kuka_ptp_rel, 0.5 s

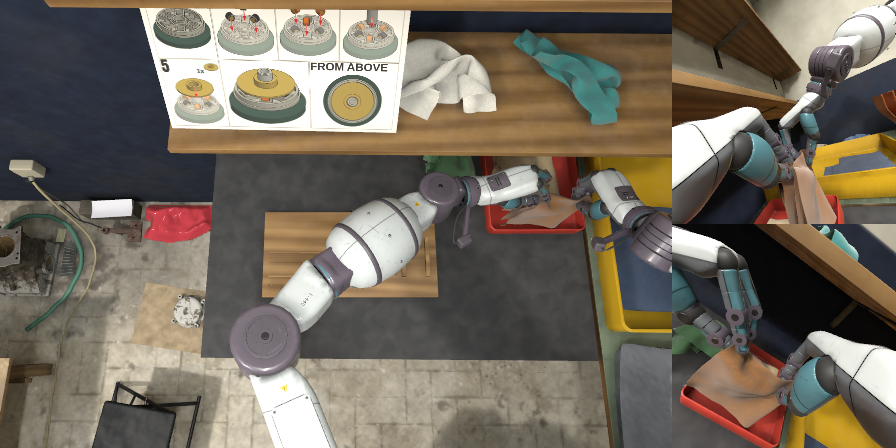R joints 132 35 -121 93 60 -41 67, 883 -101 185, 11 3 -99, 97 21 12, 0, tips 21 51 151, 30 69 154, 6 68 152. L joints 104 41 -93 81 2 25 90, 864 6 217, 17 -72 -67, -45 55 -70, 0, tips 22 -47 154, 30 -64 155, 6 -60 154. Torso joints 452. Base. Camera 458 383 1209, 25 5 -97, 19 -98 0

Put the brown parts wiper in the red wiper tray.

R: PTP_REL {A1 -2.33, A2 -0.60, A3 0.59, A4 -1.93, A5 -3.98, A6 1.44, A7 1.92}
L: PTP_REL {A1 -2.70, A2 -1.77, A3 0.11, A4 -3.39, A5 1.66, A6 -1.28, A7 1.17}
